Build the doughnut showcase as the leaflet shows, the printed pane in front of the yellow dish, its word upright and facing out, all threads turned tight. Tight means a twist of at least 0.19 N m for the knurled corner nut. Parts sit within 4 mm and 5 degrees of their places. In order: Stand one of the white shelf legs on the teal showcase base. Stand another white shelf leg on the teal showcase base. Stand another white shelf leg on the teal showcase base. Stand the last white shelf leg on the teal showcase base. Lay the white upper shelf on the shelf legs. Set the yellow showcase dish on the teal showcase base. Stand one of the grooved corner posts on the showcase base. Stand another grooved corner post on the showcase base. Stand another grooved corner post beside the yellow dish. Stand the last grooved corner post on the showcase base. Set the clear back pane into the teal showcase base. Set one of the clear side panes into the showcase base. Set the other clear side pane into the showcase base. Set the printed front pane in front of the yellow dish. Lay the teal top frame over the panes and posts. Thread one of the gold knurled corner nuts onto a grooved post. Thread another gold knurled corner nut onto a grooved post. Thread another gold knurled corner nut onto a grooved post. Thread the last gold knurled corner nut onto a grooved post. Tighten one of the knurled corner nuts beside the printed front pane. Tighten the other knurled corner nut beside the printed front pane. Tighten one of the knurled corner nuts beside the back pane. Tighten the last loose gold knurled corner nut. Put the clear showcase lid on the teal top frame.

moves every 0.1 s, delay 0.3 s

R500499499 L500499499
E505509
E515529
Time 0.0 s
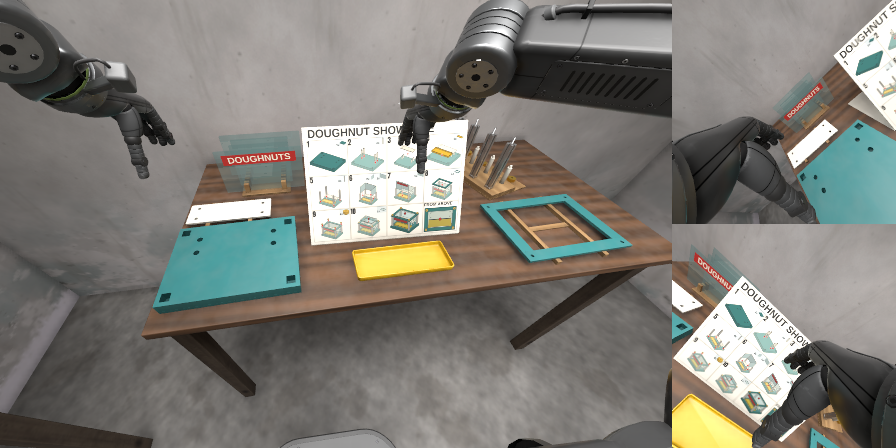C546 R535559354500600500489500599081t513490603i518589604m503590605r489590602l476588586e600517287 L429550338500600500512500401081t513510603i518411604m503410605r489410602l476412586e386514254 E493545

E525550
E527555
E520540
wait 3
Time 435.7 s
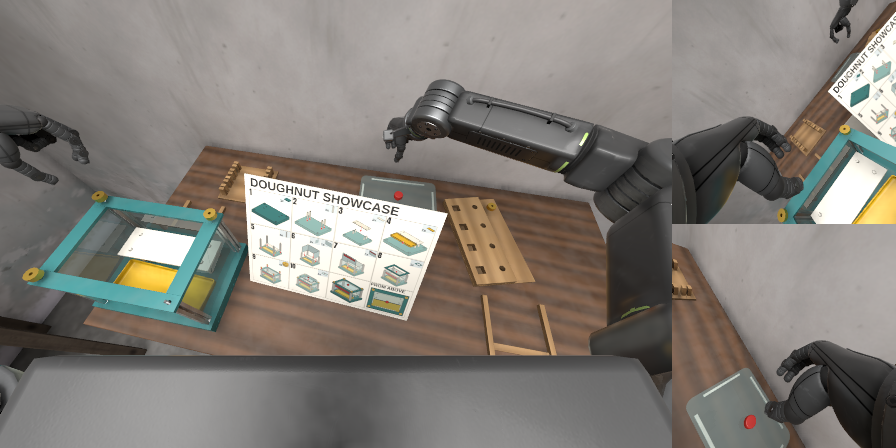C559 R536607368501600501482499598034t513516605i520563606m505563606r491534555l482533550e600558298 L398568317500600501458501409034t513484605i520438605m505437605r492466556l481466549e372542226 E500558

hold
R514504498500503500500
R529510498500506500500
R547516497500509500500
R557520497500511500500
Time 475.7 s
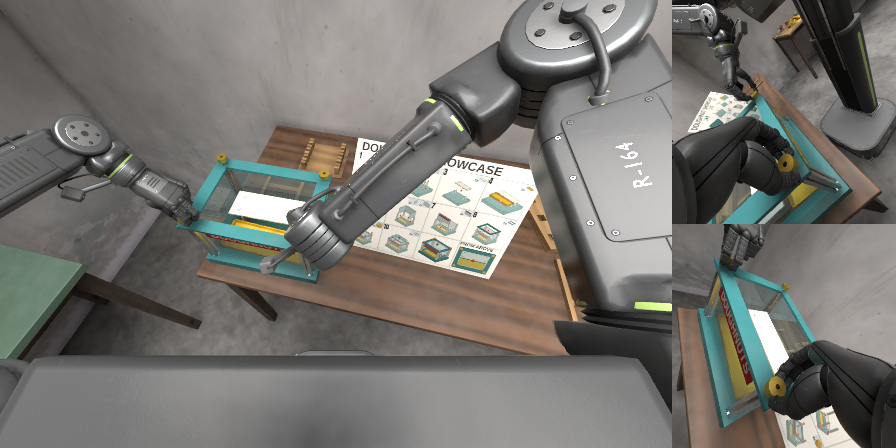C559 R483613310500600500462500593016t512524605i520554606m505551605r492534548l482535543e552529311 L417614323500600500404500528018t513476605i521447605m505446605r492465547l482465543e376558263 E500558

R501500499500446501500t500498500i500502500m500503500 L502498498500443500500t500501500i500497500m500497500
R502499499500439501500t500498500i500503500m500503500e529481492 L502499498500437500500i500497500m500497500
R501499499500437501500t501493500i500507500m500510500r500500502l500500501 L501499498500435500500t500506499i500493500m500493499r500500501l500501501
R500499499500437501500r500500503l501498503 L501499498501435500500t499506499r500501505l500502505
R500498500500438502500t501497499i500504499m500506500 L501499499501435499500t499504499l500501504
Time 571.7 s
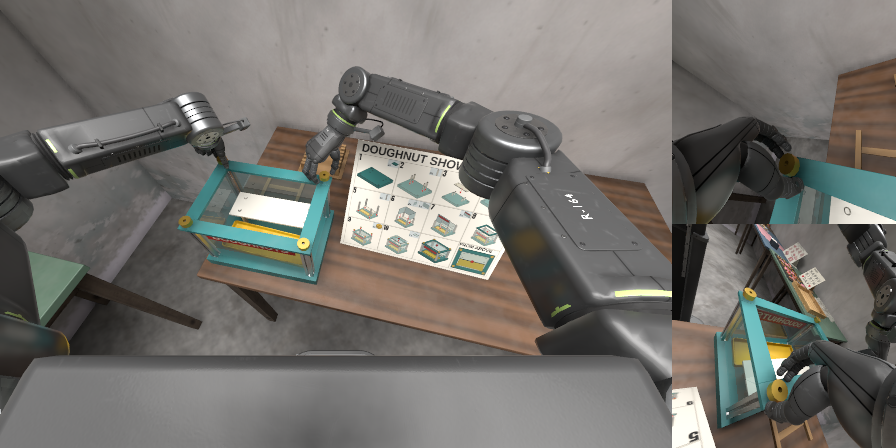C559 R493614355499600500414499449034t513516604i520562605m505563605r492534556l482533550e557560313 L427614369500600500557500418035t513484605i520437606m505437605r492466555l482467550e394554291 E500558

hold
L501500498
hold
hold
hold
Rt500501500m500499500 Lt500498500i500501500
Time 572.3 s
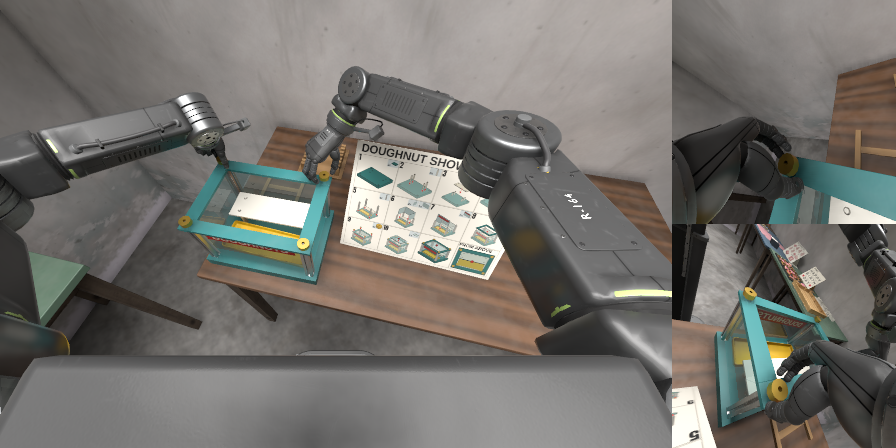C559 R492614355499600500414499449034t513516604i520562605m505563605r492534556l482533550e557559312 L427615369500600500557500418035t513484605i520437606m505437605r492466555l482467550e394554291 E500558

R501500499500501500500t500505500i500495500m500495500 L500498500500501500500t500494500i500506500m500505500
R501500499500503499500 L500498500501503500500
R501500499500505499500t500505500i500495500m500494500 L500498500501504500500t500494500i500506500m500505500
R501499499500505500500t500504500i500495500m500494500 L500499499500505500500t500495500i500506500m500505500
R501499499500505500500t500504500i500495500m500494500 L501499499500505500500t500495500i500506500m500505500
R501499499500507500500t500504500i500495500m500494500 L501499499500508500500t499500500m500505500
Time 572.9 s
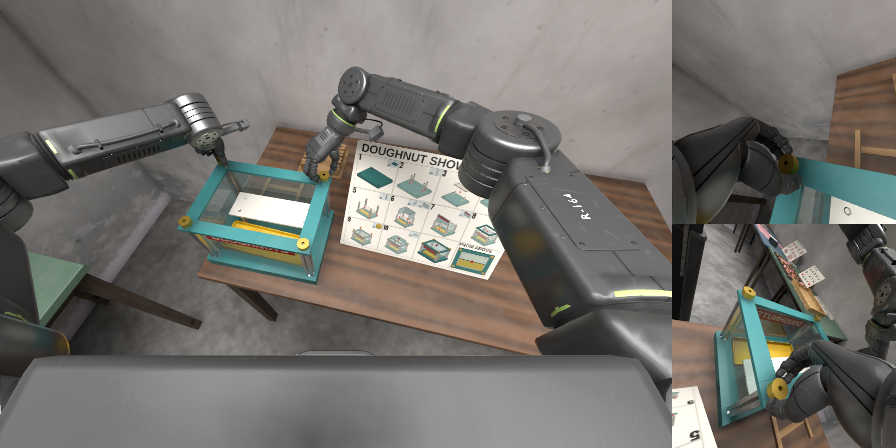C559 R492615355500600500413500450026t513520604i520558605m505559605r492534556l482533550e557559312 L426615370500600500555500417025t513479605i520442606m505442605r492466555l482467550e393554291 E500558

R502499499500524500500t500502499i500499499m500498499e524493499 L501499499500525500500t500494498i499503499m500501499
R502499499501542500500t501508498i499497499m500497498r500500499l500500499 L501500498500546500500t500487496i499505498m500503498r500500498l500500498e483495482
R502499498501557500500t502514496i499495498m499495497r500500497l500500498 L501499498500562500500t501481494i499506497m500504497l501500498
R502498497500562501500t502515496i499493498m499493497 L500499497500568500500i499508498m500505498r500500497
R500498497500558502500t502515496i499492498l501500498e517452496 L499498499501563499500t500485496i498508498m500506498l501500498
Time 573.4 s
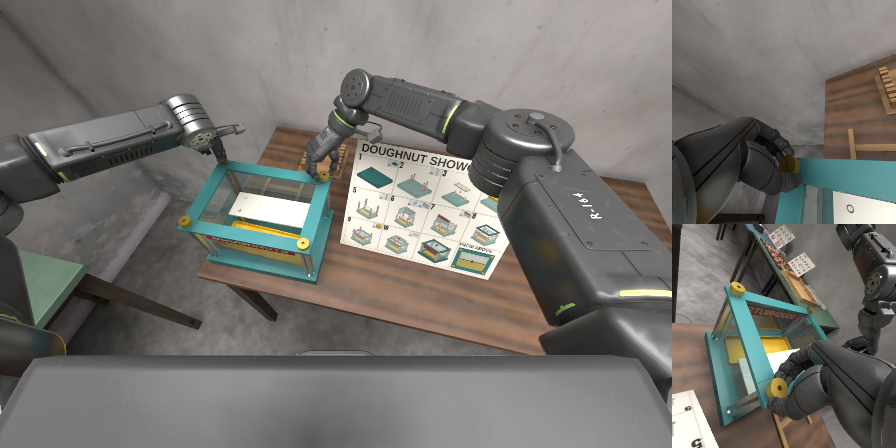C559 R492614356501600500406501466020t512522605i520555605m506554606r492534556l482533550e560559312 L426615370500600499540499408020t513478605i520446606m505446605r492466555l482467550e392554289 E500558

R500498497500552503500r500500498l501500498 L499498500501557499500r500500498
R501499497500548502500r500500498e485447499 L499498501502552499500i498509497r500500498l500500498
R501499496500547501500r500500498l500500498e490472499 L500498500501552499500
R501499497500549501500e492494501 L501498500501553498500r500500498l500500498
R500499499500553501500t503514496i499492498r500500498l500500498 L502498500500557498500
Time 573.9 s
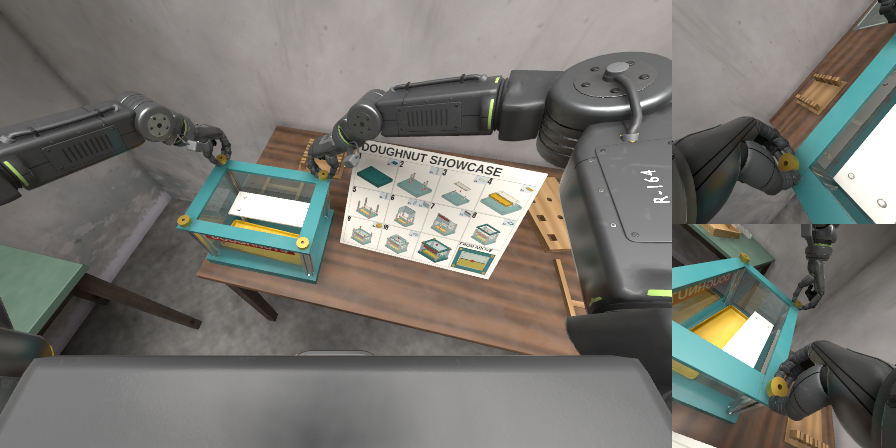C559 R492614356501600500410501544017t512524604i520555605m505553605r492534552l483533547e572543311 L426614369499600498456498410018t514475604i520445606m505445605r492466552l483467547e386552283 E500558

R500499500501558501500 L503498500500563498500r500500498l500500498
R500498500501563500500e468510507 L503498499500556498500
R500498500501565500500r500501498l500501499e458508507 L503498498501537498500
R500498499501555499500e459501504 L503498498500518499500
R500498498501535499500 Lt498485495r500499499l500499499
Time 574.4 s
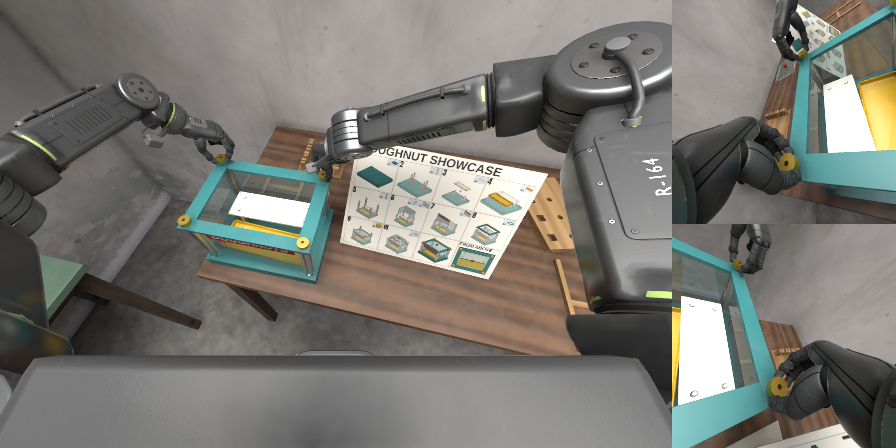C559 R493614355500600499461501592017t512524604i521555605m505553605r492534550l482533545e568537311 L426614370499600499405499468018t514476605i520446605m505445605r492467549l482467545e394558291 E500558

R501498498501517499500
hold
Rt505514496r499501499l500501499
Lr499499499l500499499
Rt503511497i498494498m500495498 Lt499489497i499506499m500504499
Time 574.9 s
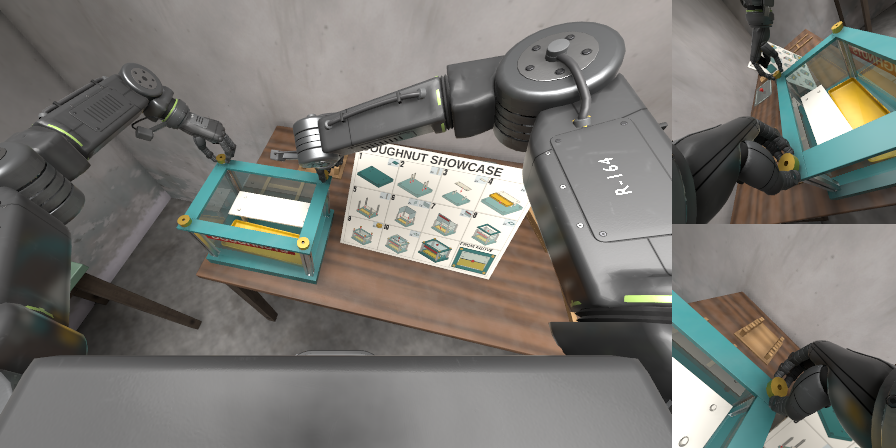C559 R493614355500600500518500598017t511524604i521554605m505553605r492534548l482534544e556538313 L426614370500600500400500491018t514476605i520446605m505445605r492466548l482466543e402560297 E500558

R501499499500498500500t500504499i499498499m500499499r501500500l500499500 L501498499501499500500t500496499i500502499m500501499r500499500l501500500
R501499499500493500500t499500500i500501500m500501500r501499501l500499501 L502498499501494500500t500501500i500499500m500499500r501501501l500501501
R501499499500476500500t499499500i501501500m500502500 L501498499500474500500t500501500i500499500m500499500
R501499499500457500500t500498500i501502500m500502500e535507498 L501498498500453501500t499502500i499498500m500498500e464493470
R502500498500443500500t500498500i500502500m500503500 L500499498500438501500t500502500i500498500m500497500
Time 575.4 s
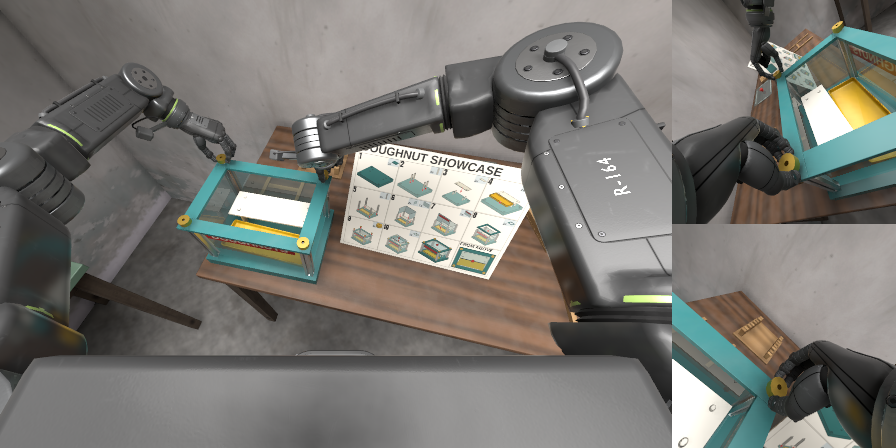C559 R493614355500600500518500598019t512523604i520555605m505553605r492535547l482535543e555538313 L426614370500600500400500491019t514477605i521445606m504445605r492465547l482466543e402560297 E500558

R502500498500438501500t500495500i500506500m500506500r500500501l501500501 L501499497501432500500t500506500i500494500m500494500r500500501l500500501e466479467
R502500498500440501500t500495500m500507500r499500503l500500501 L503499497502434499500t499506500i500494500r499500503l501501502
R502499499500443501500l501499504 L503498497502438498500r499501503l501501504
R501498500500446501500t501498500i499502500m501503500r499501504l500499504 L503499497502443498500t499502500i499499500r499500505l500500503
R501498501501448502500r500500504e511520499 L502498499502444499500m501499501r500500504l500500502
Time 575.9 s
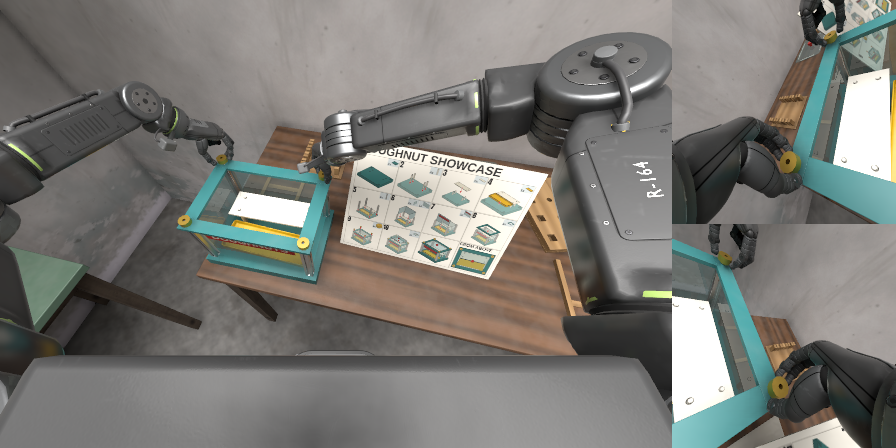C559 R493614355501600499456501590028t512519605i521560605m505559605r492534549l482534544e567539312 L426614370497600498430497429029t514481605i521440606m504440605r492466549l481466544e390556287 E500558

R501498501501449502500r500499504l500500502 L502498500502444499500l500500501
R501499500500445502500 L502498500502439500500m501499500r500500502l500500501
R501499499499440502500l500500501 L502498500502435501500l500500501
R501499498499436502500l500500501e463541507 L501498500501446501500l500500501
R500499498499434502500 L501498500501466501500l501500501
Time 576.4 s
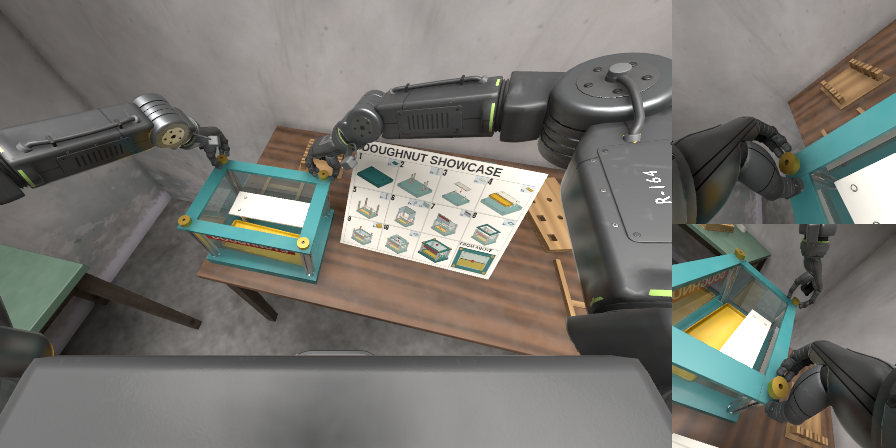C559 R493614356502600500406502535034t513516605i520563605m505563605r492534555l482533549e573543311 L426614369500600499504499400035t513485605i520438606m505437606r492466554l482467548e387551284 E500558

R500499497499447502500 Ll501500501
R499499496 L500500497500495501500
R500499496500486501500 L500499497l500500501
hold
hold
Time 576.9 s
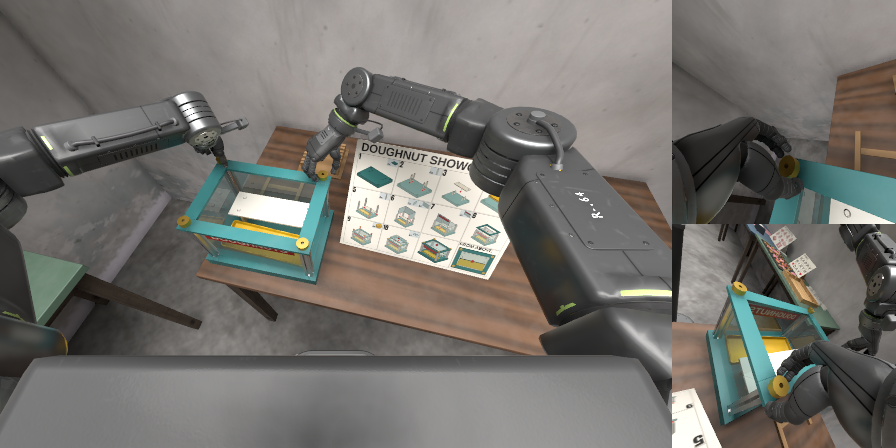C559 R493614356500600500411500454034t513516605i520563605m506563605r491533555l482533550e560558312 L426614370500600500557500418035t513485605i520438606m506437605r492467555l482467549e393553290 E500558

hold
hold
R499499499500502499500t500501500i500499500m500499500 L500500499500501500500t500498500i500502500m500501500
R499499499500503499500t500505500i500495500m500495500 L500500499500503500500t500494500i500506500m500505500
R500499499500505499500 L501499499500504500500i500506500
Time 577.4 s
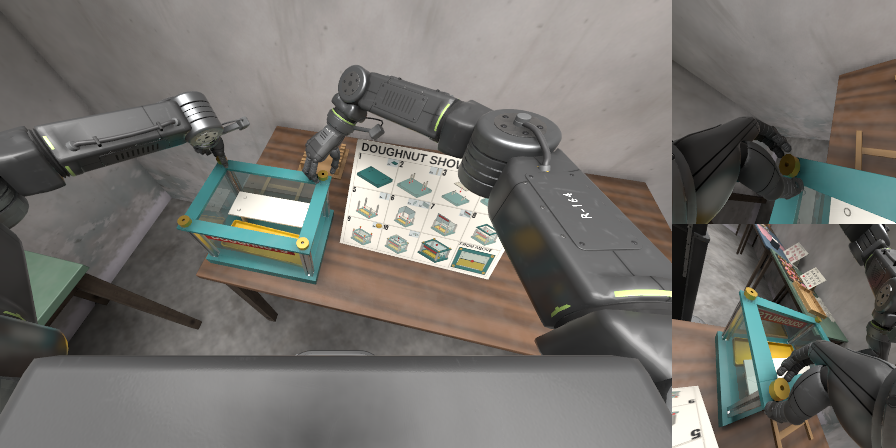C559 R492614355499600500414499448034t513516605i520563605m506563605r491533555l482533550e556559313 L426614369500600500557500418035t513485605i520438606m506437605r492467555l482467550e393553291 E500558

R501499499500505500500t500505500i500495500m500495500 L501499499500505500500t500494500i500506500m500505500
R501499499500505500500t500504500i500494500m500495500 L501499499500505500500t500495500i500506500m500505500
R501499499501508500500t500504500i500494500m500495500 L501499499500508500500t500495500i500506500m500505500
R501499499501524500500t500504500i500494500m500495500e524493499 L501499499500526500500t500500499i500502499m500505500
R502499499501542500500t500501500i500498500m500499500 L501499498500546500500t500497499i500503499m500501500
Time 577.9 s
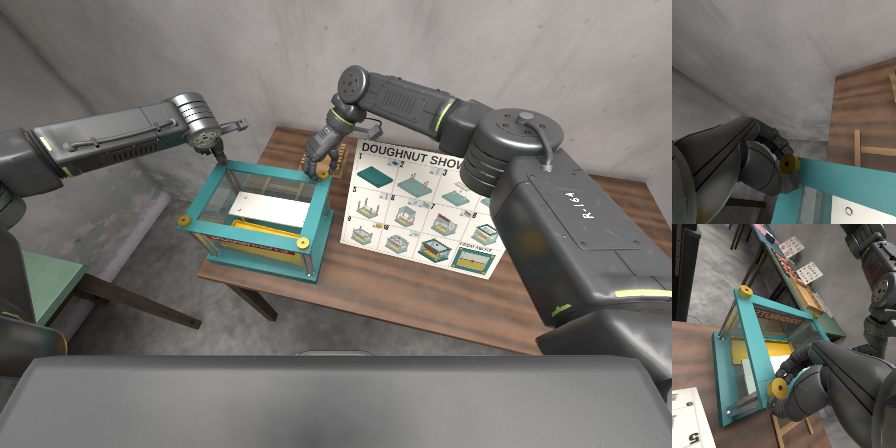C559 R492614356500600499412500453024t513521605i520557605m505558605r491533555l482533550e557559313 L426614370500600500554500416023t513479605i520444606m506442605r492467555l482467550e393553291 E500558

R502499498500556500500t501507498i499496499m500498499r500501499 L501499498500561500500t500490497i499505498m500502499r500500499l500500499
R502499498500560501500t501513496i499493497m499495497r500500498l501500498e535466495 L500499498500566500500t500484496i499508498m500503498r500500498l500500498e487500486
R501499498500558502500t502516495i499492497m499492497r500500497 L500499499501563499500t501482495i499510497m499506497r500500497l501500498
R501499498501553502500 L499498500501557499500i499511497l501500498
R501499498500549502500i498491498r500500498l501500498e489449498 L499498501502553499500r500500498l501499498
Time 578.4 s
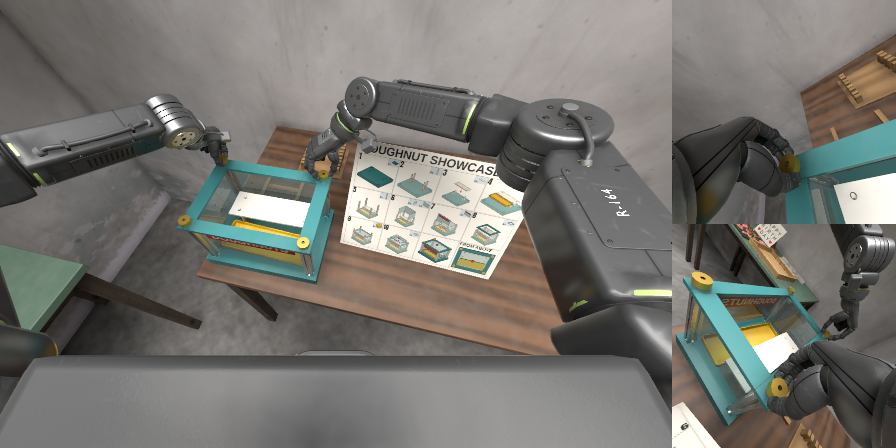C559 R492614356502600500400502498020t513522605i520554606m506555606r491534555l482533550e568555312 L427614369499600498506498400019t513478604i520446606m506446605r492467555l482467550e388552285 E500558

R501499497500548501500t501515496r500500498e488472500 L500498501501553499500m500506498r500500498
R501499498500549501500r500500498l500500498 L501498501501554498500r500500498l500500498
R500499499501553501500 L502498500500558498500
R500499500501558501500i499492497r500500498l500500498 L503498499500563498500m500505498r500500498l500500498
R500498500501563501500 L503498499500556498500
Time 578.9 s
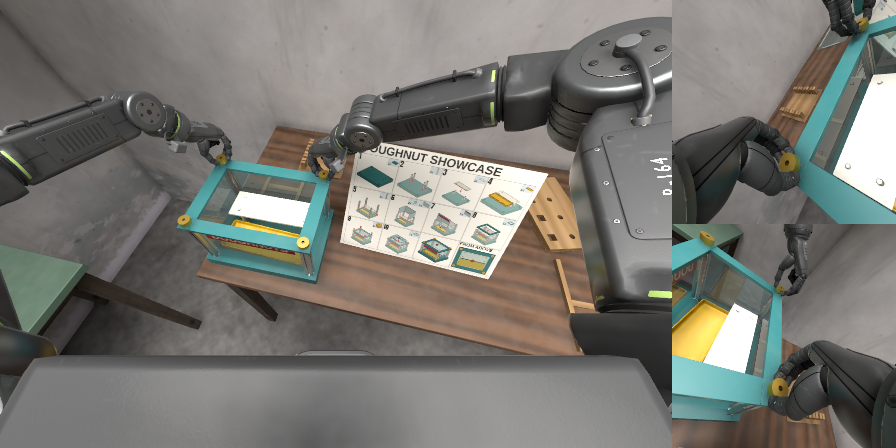C559 R493614356502600499424502565018t512523604i520553606m505554605r492533552l483533547e570536311 L426614370498600499432498426018t513476604i521446606m505447604r492467552l483466547e388554284 E500558

R500498500501566500500t504516495r500501498l500501498e460508506 L503498498501537499500
R501498499501556500500e458504505 Li497512496r500499498l500499499
R500498498501536499500 L501498497500506500500
Lt501489497i498509497m500503499l500499499
R501499498r500501499l500501499 Lr500499499l500499499
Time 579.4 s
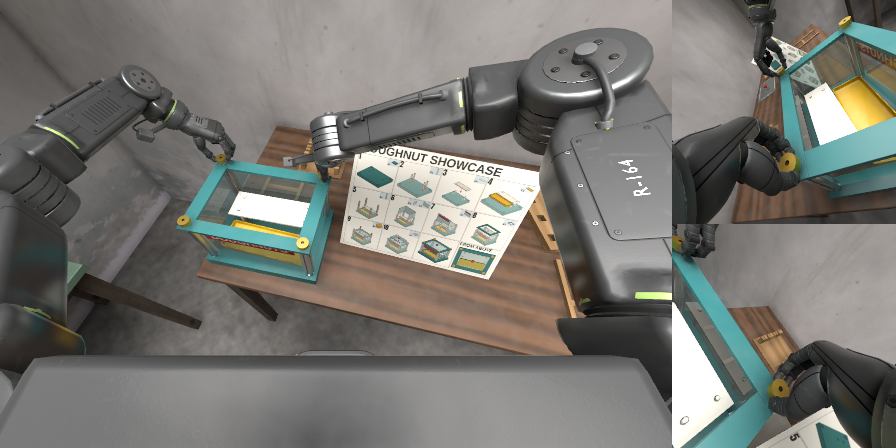C559 R492614356499600499497501600018t512523604i520552605m505554605r492534549l482534544e562539312 L426614370500600500401500489018t513476604i521446606m505447605r492467549l482466544e400560296 E500558

hold
L502498498
hold
Rm500492497r500501499
L502497498r499499499
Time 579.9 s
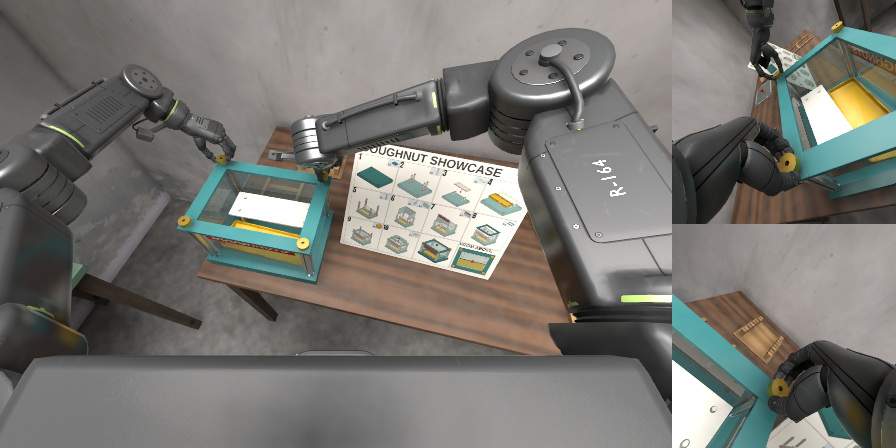C559 R492614356500600500519500598018t512523604i520553605m505554605r492535548l482535543e555539313 L426615370500600500400500491018t513477605i520446606m505446605r492465547l482465543e402560297 E500558

L502496498
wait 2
R502499498501498500500t503513496i498493498m500493497 L501497497500498500500t500489498i499508498m500503499
R502499498501493500500t501506499i499497499m500497499 L501497497500494500500t500496499i499504499m500501499
R502499498500476500500t500499500i500501500m500501500 L501497497500475501500t500501500i500499500m500499500e478494483
R501499498500457500500e536506497 L501497498500454501500i500499500m500499500
R502499499500443500500t499499500i500502500m500502500 L501498497500437501500t501501500i500498500m500498500
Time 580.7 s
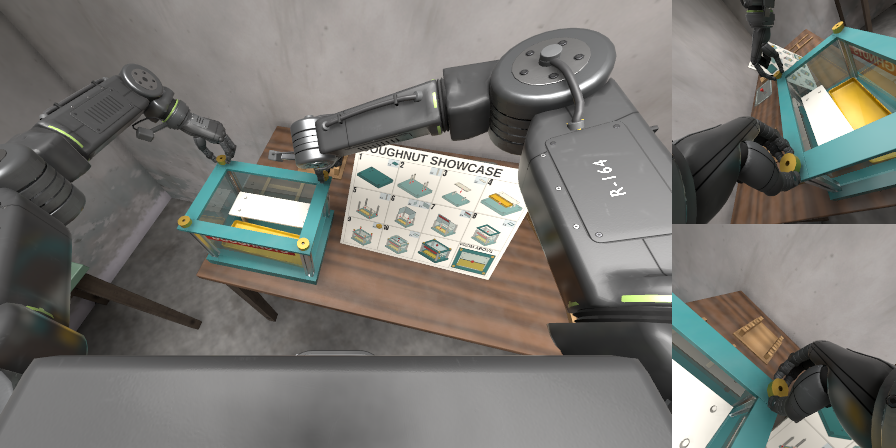C559 R492614355500600500518500598018t513523604i520553605m505554605r492536547l482535543e555539312 L426614369500600500400500490018t513477605i520446606m505446605r491464547l482465543e402560297 E500558

R502499499500438501500t499498500i500502500m500502500 L502499497501431500500t501502500i500498500m500498500
R502499499500439501500t499496500i500505500m500505500 L502499497502434499500t500504500i500495500m500496500
R502499499500443501500t500494500i500507500m500507500r500498502l500499501 L503499498502439498500t500505500i500493500m500493500r500500501l500500502e488479488
R501499500500446501500t500496500m500505500r500498505l500498505 L503499498502442498500m500494500r500501505l501502504e496488496
R501498501501448502500r500499504l500499503 L503498499502444499500i499498499m500497500l501502505
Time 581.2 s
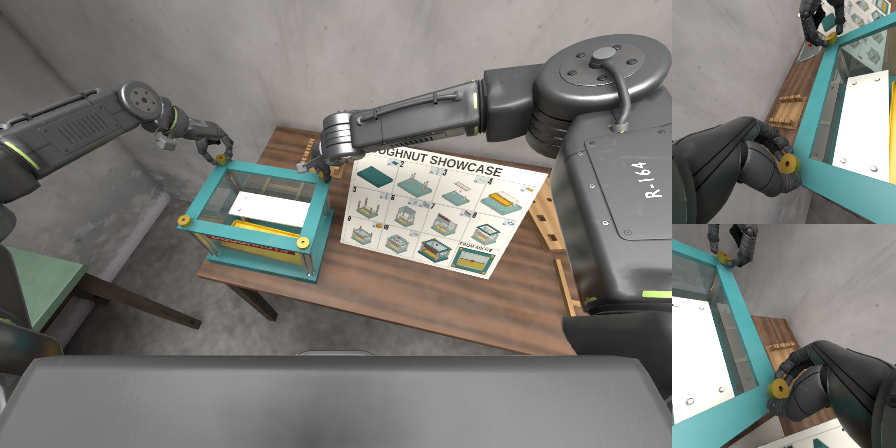C559 R492614356501600499456501590024t512520605i520556605m505557605r492536547l482535543e567540312 L426614370497600498430497429024t513479605i520443606m505443605r491464547l482465543e390555287 E500558

R500498502501449502500r500500503l501498503e506535501 L502498499502443500500t500501500r501502504l500501503
R501498500500445502500r500500502l501499502 L502497500502439500500r500501504l500500502
R501499499499440502500l501499502 L502498500502435501500r500501504
R501499498499435502500r500500502 L501498500502446501500r500500503l500500501
R500499498499434502500l500500501e444528507 L501499500501466501500l500500501
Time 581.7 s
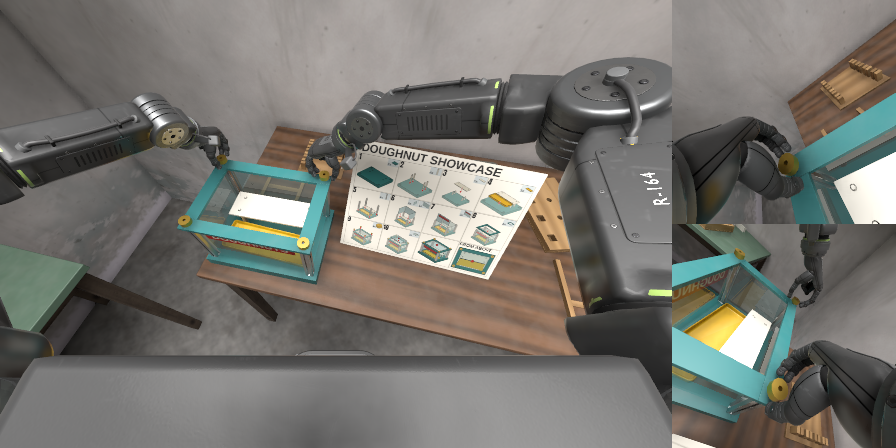C559 R493614356502600500409502542034t512516605i520563605m505563606r492534551l482533546e573544311 L426614369500600498496498400034t513484605i520437605m505437605r491466552l482466547e387551284 E500558

R499499497499448502500r500500502l500500501 L500499499
R498498496500468501500l500500501
Rr500500502 Ll501501501
Rl500500501
R503499499
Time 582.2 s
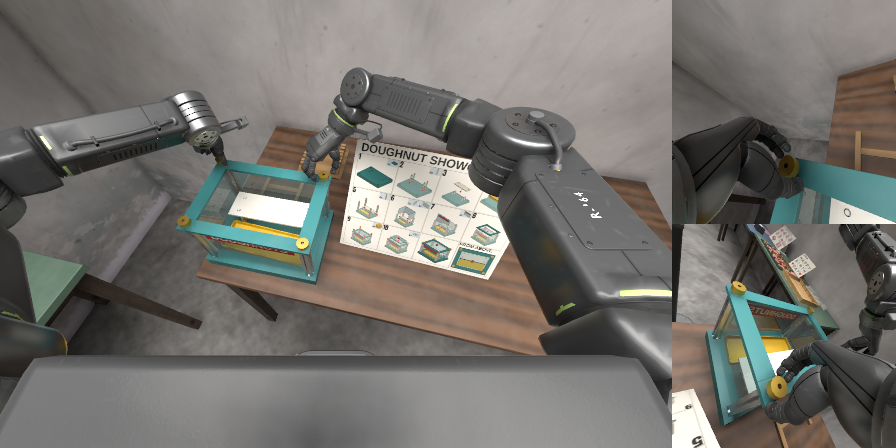C559 R492614356500600499411500455035t512515605i520563605m505563606r492534554l482532549e560558312 L426614369500600500557500418034t513484605i520437605m505437605r492466555l482466549e393553290 E500558

R503500500500500500500
hold
hold
R500499498
hold
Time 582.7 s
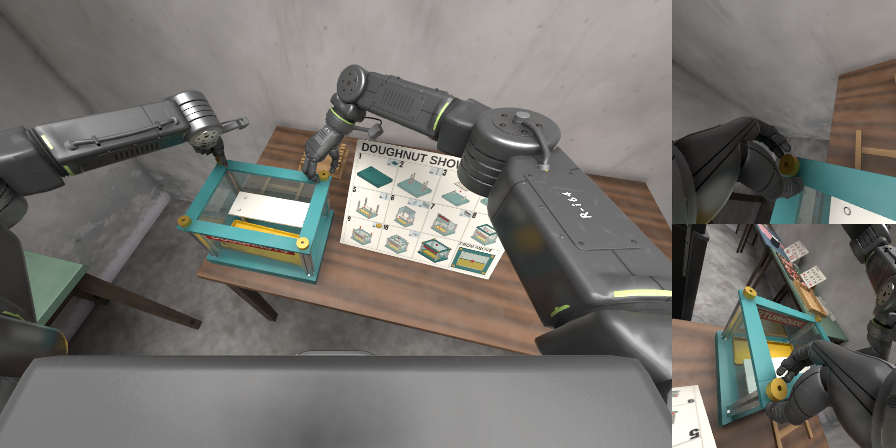C559 R492614356500600500414500449035t512515605i520563605m505563606r492534556l482532550e556559313 L426614369500600500557500418034t513484605i520437605m505437605r492466556l482467550e393553291 E500558

hold
hold
L501500500
hold
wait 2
R502499498500502500500t501502500i500498500m500498500 L500499498500501500500t500498500m500501500
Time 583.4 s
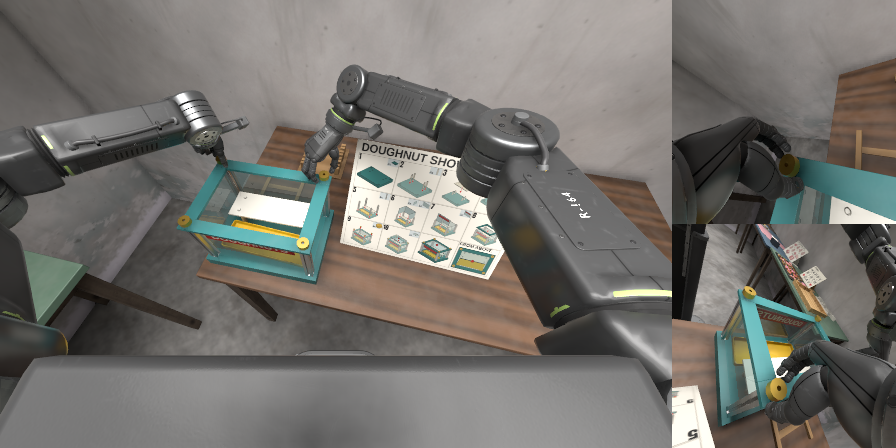C559 R492614356500600500414500449035t512515605i520563605m505563606r492534556l482532550e556559313 L426614369500600500557500418034t513484605i520437605m505437605r492466556l482467550e394553291 E500558

R502499498500504500500t501505500i500494500m500495500 L500499498500503500500t500494500i500504500m500505500
R502499498500505500500t500505500m500495500 L500499498501504501500e498497498
R502500498500505500500t500505500i500494500m500494500 L501499499501505501500t500495499i500504500m500505500
R502500498500505500500t500504500i500494500m500494500 L501499499500505500500t500495500i500504500m500505500
R502500499500508500500t500504500i500494500m500494500 L501498499500508500500i500504500m500505500
R502499499500524500500t500500499i500499500m500494500e524494498 L501499499500525500500t499501500i500504500m500502500
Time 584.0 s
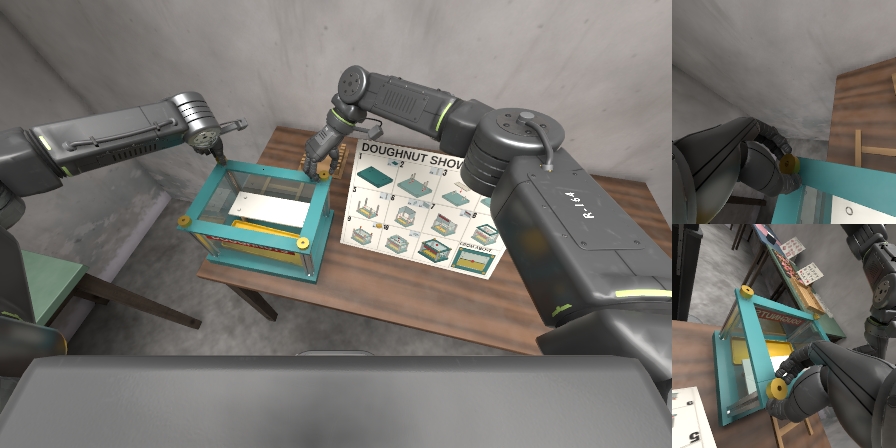C559 R492614356500600500412500452025t513520605i520558606m505558606r492534556l482532550e557559313 L426614369500600500555500416025t513479605i519441605m505442605r492466556l482467550e393553290 E500558

R501499499501542500500t500505499i499497499m500498499r500500499l500501500 L501499499500545500500i500504501m500499500
R501499498501555500500t501511497i498495498m500497498r500500498l500501499 L501499498499560500500i500504500
R501498498500560501500t502516496i498492497m500495497r500500497l501500498e535466495 L500499497500566500500t500493498i500500499m500503499
R501498497500557502500t503515496i499492497l501500498 L499498498501562499500t501486497i500503498m500506498r500500498l500500499
R500498498500551503500i499491497m500494497r500500498l501500498e498442498 L499498500502556499500t502482495i499506497m500508497l500500498
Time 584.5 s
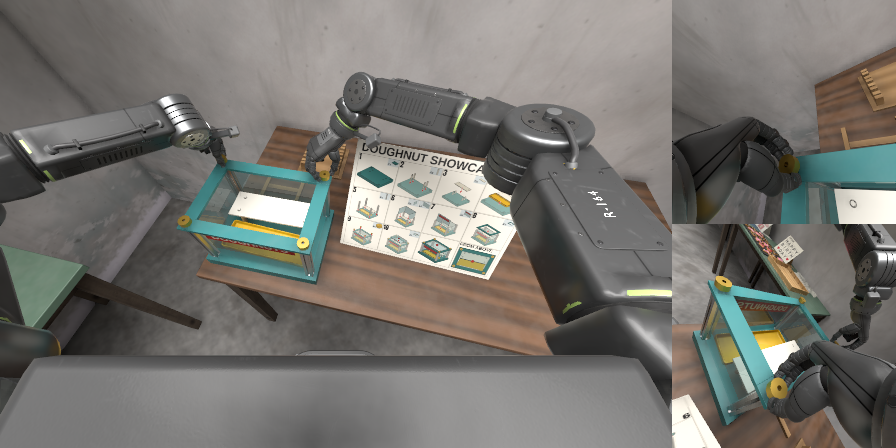C559 R492614356502600500402502481019t512522604i520554606m505553606r492534555l482533550e564557312 L426614369500600499525499403022t513479605i520445606m505444606r492466556l482467550e390552287 E500558

R501498497500546502500r500500498l500500498e483443499 L499497501502551499500t501485496i499508498m500508497r500500497
R501499497500545501500t504514496r500500498l500500498e484462499 L500497501501550499500t500486496l501500498
R501499497500546500500r500500498l500500498e492494501 L501497500501551498500t499486496r500500498l501500498
R501498498501550501500 L502497500501554498500m500508497r500500498
R501498499501556501500r500500498l500501498 L503497500500560498500
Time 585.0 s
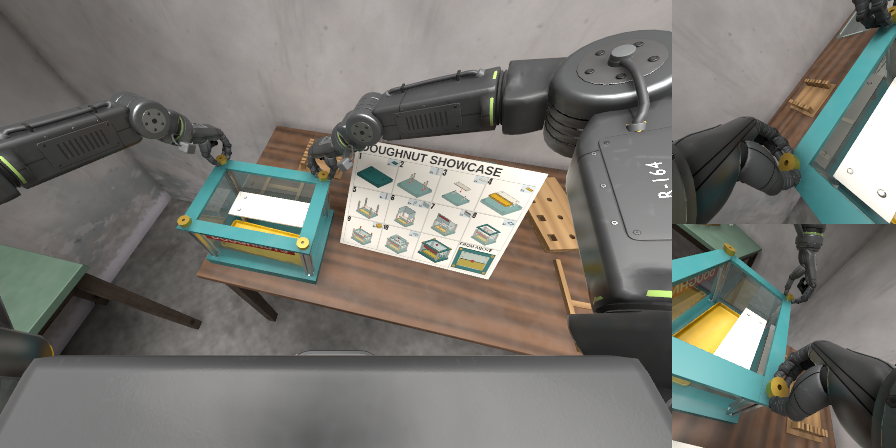C559 R493614356501600500415501553017t511523604i520554605m505552605r492534552l483533547e571538311 L426614369498600499446498416018t515475604i520445605m505445605r492467553l482467548e386552283 E500558

R501498500502561501500e475511506 L503497499500559499500t498486496r500500498l500500498
R500498500501564500500 L503497498500543498500
R500498499501560500500t504514496r499501498l500501499e456502505
R500498498501542499500 Lr500499498l500499498
hold
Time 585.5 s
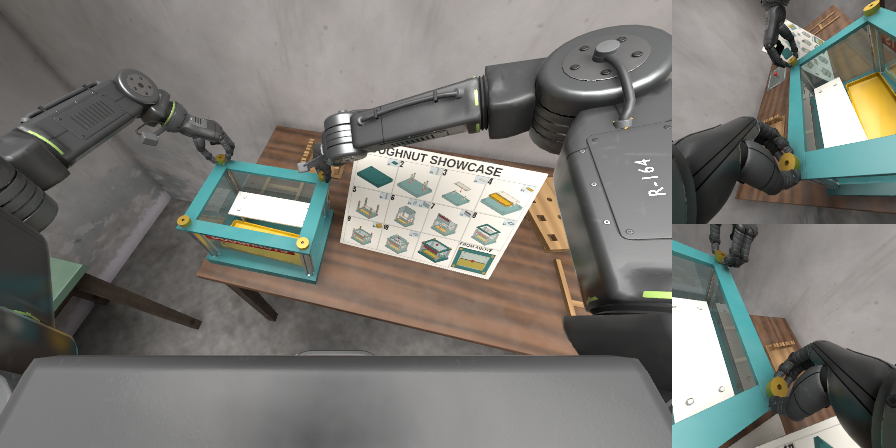C559 R493614355500600499474501597017t512524604i520554605m505552605r492534549l482534544e566538311 L426614370499600500402499478018t515475604i520445605m505445605r492467551l483467545e396559293 E500558

hold
hold
R501498498500501500500 Lr499499499l500499500
Rt505513496m500495498r500501499l500501499
Rt505510498i498492498m500496499
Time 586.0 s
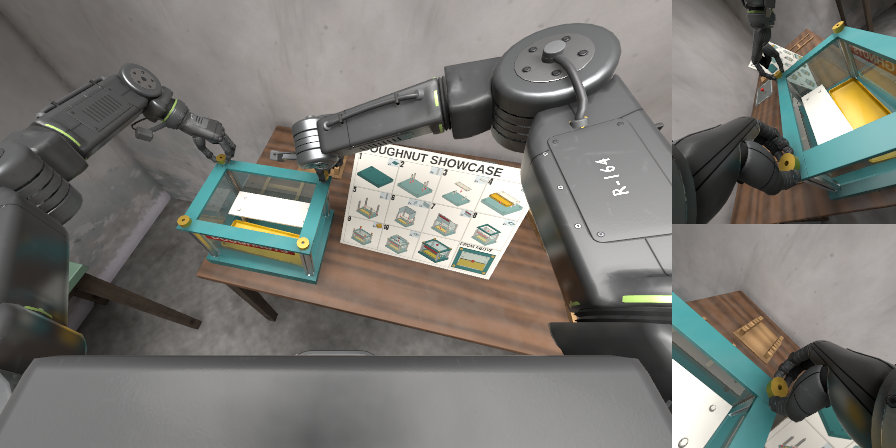C559 R493614355500600500519500598017t511524604i520554605m505552605r491535548l482535543e555538312 L426614369500600500400500491018t514476604i520445605m505445605r492466548l482466543e402559297 E500558

Rt505512497m500495498
Rt505513497i498491498r500501500
Rt505514496i499490497m499494498 L501497498
hold
Rt504514496 L500496498
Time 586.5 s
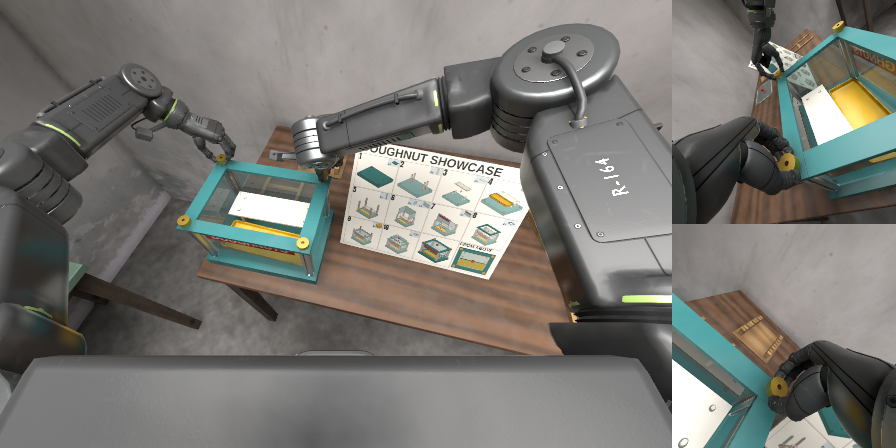C559 R493614355500600500519500598017t512523604i520555606m505553605r491536547l482536542e555538312 L426614369500600500400500490018t514476604i520445605m505445605r491465548l482465543e401559297 E500558

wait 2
L501497498t498487496r500499499l500500499
hold
Rt504513496i498491497m500496498 Lt498488496
R500498499500499500500t502506499i499496499m500498499 Lt499494499i499503499m500504499
R500498499500497500500t500499500i500501500m500501500 L501497498501497501500t500501500i500499500m500499500r500501501l500500501
R500499499500482500500t500499500 L501497498501481501500e483495487
R500499499500462500500t500498500i500502500m500502500e533507498 L501498498500459501500t500501500i500498500m500498500
R501499498500446500500t501498500i500502500m500502500 L501499497500441500500t500502500i500498500m500498500
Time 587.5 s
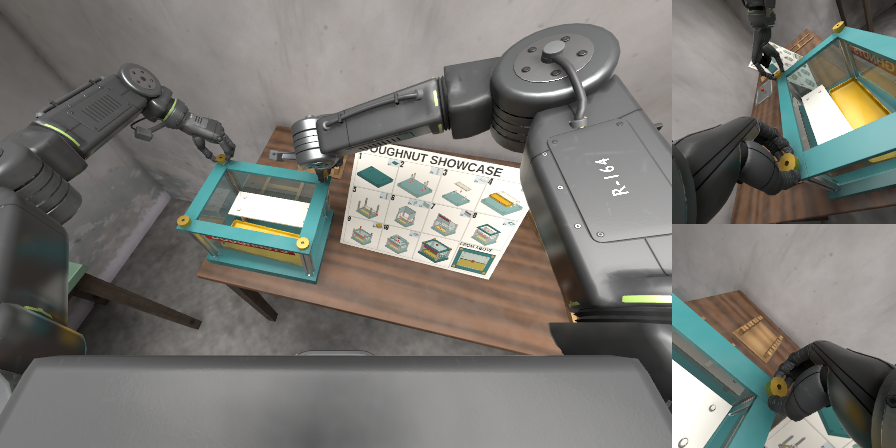C559 R493614355500600500519500598017t513523604i520554606m504552605r492536547l482536542e555538312 L426614369500600500400500490018t514476605i520445605m505444606r491464547l482465542e401559297 E500558

R502499498500439501500t500497500i500504500m500504500 L501500497500433500500t500504500i500496500m500496500
R503500498500439501500t500494500i500507500m500509500r500498502l500499503e532498494 L502499497502433499500t500506500i500494500m500495500r500500502l501501503
R503500499500442501500t500495500m501508500r500498505l501498504 L503498498502438498500t499505500r500501505l500501503
R502499500500445501500t500497500i500503500m501505500r500499504l501498505 L504498498503442498500i500498500l501501504
R501498501501449502500r500500503l500499502 L503499498502445498500l500500503
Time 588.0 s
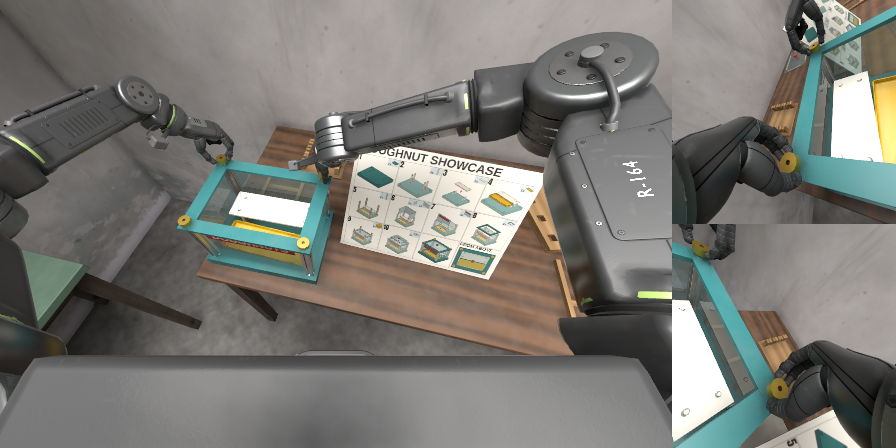C559 R492614355501600499469501595024t513520604i520558606m504556605r492536547l482536542e566539312 L425614370497600499420497440025t514479605i520441605m505441606r491465548l481465543e390555287 E500558

R500498501501450502500r500500502l500500501 L503498499502445499500r500500502l500500501
R501498501500448502500l500500501e505545500 L502498500502443500500r500500502l500500501
R501499499499443502500r500500502 L502498501501437501500l500500501
R501499499499437502500l500500501 L501498500501440501500r500500502
R500499498500434502500r500500502l500500501 L501498500501458501500
